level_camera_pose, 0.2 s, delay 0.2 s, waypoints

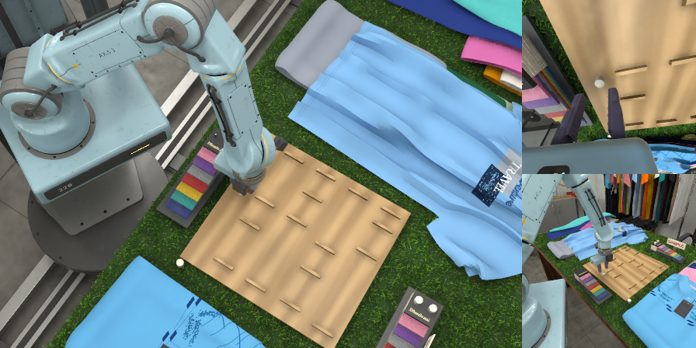R 8 1361 546, 1 100 -1, 85 -1 -52, 34. Base. Camera 2179, 2 92 39, 100 -2 0
R502840387501600499585499448034 B500500500

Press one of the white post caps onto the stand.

R501845387502600499585498448024
